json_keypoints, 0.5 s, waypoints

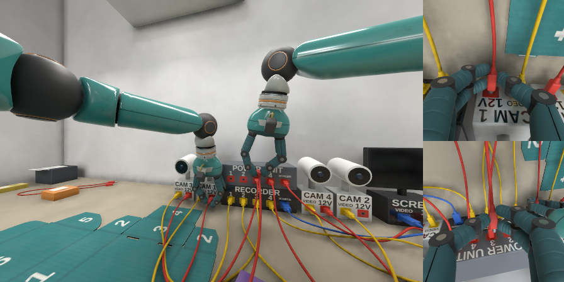R 556 -64 992, 22 13 -97, 12 98 16, 6, tips 0 -12 145, 12 11 146, -12 11 146. L 639 71 877, 24 -2 -97, 13 99 1, 9, tips 0 12 146, 12 -13 148, -12 -15 147. Base. Head 7 0. Camera 195 11 1063, 99 12 0, 12 -99 0
{"right": {"points": [529.3, -79.9, 1108.4, 553.9, -76.8, 990.2, 557.1, -51.3, 994.5], "thumb": [0.0, -12.1, 144.8], "index": [11.5, 10.8, 146.5], "middle": [-11.5, 11.4, 146.1]}, "left": {"points": [610.4, 74.4, 993.3, 640.7, 85.9, 876.8, 636.9, 57.1, 876.6], "thumb": [0.0, 12.2, 146.3], "index": [11.5, -12.6, 147.5], "middle": [-11.5, -15.3, 146.8]}, "base": [0.0, 0.0, 0.000], "head": [0.119, 0.001]}

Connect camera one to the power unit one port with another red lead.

{"right": {"points": [529.4, -80.1, 1108.5, 554.4, -74.0, 990.9, 556.8, -54.4, 994.1], "thumb": [0.0, 7.2, 135.2], "index": [11.5, -6.6, 138.7], "middle": [-11.5, -4.6, 139.2]}, "left": {"points": [630.2, 71.3, 996.1, 657.0, 78.3, 879.0, 654.3, 58.5, 878.9], "thumb": [0.0, -17.1, 127.0], "index": [11.5, 12.0, 134.1], "middle": [-11.5, 10.6, 134.7]}, "base": [-0.2, 0.0, 0.000]}
